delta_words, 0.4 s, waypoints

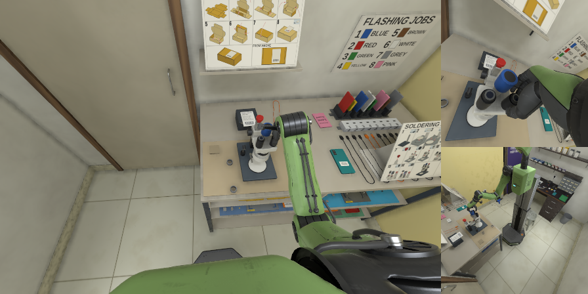R 219 557 437, 1 100 2, 30 -2 95, 37, tips 15 21 124, 24 72 125, 6 73 126, -10 40 65. Base. Camera 822, 0 82 58, 100 0 0

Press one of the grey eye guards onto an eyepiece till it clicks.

R right 3 up 15 near 3 tipaway 1 open 1t500500500i500500500m500500500r500501500 B500500500
